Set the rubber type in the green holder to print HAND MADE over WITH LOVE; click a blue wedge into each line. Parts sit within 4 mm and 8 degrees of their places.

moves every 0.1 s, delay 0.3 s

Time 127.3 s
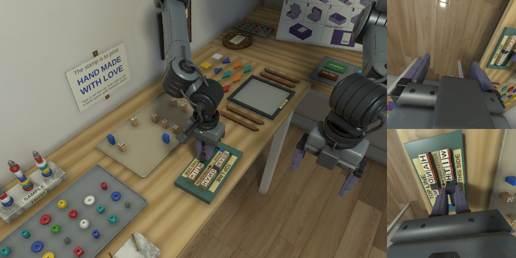C545 R507666389500600500416500554019e484577462 L566630342500600500421500561094e611581417

R500510500
R500512500
R500512500
R500510499
R500509500
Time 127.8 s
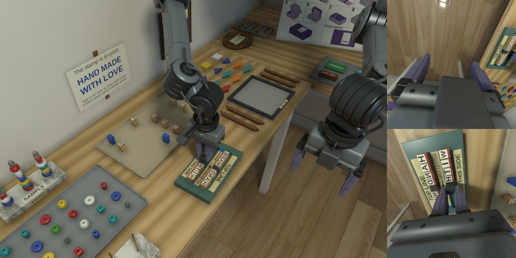C545 R507669389500600500416500554019e484577461 L566630342500600500421500561094e610581417

R500508500
R500506500
R500503499
hold
hold
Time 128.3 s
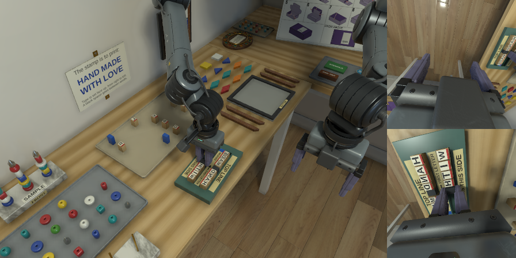C545 R507675389500600500416500554019e484576459 L566630342500600500421500561094e610581417

R500500500500500500511
hold
hold
hold
hold
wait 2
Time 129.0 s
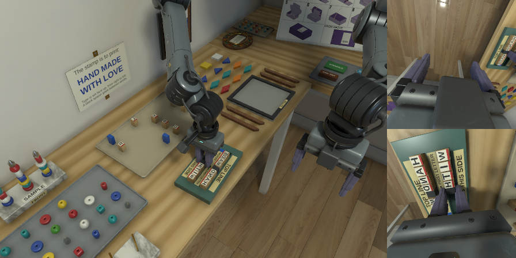C545 R507675389500600500416500554029e484576459 L566630342500600500421500561094e610581417

hold
R500496500
R499491500500501500500
R495485503500506500500e502503513
R489482508500513500500
R479487516500525500500
R470492521500537500500
